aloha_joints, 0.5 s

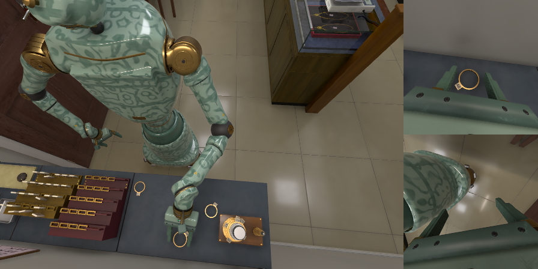R joints 6 55 -73 85 -138 31 0, 127 -320 546, -10 23 -97, 48 -84 -25, 110. L joints 34 28 -29 96 37 -69 -137, 631 231 886, 76 -11 -64, -14 -99 0, 62. Torso joints 326. Base. Camera 539 338 1650, -40 -6 -92, -6 100 -4
[0.598, 0.495, -0.511, 1.667, 0.653, -1.196, -2.390, 0.57, 0.103, 0.956, -1.271, 1.483, -2.416, 0.541, 0.000, 1.00, 0.326, 0.000, 0.000, 0.000]

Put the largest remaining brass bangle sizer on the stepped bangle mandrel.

[0.580, 0.491, -0.527, 1.629, 0.615, -1.130, -2.403, 0.57, 0.103, 0.956, -1.271, 1.483, -2.416, 0.541, 0.000, 1.00, 0.326, 0.000, 0.000, 0.000]
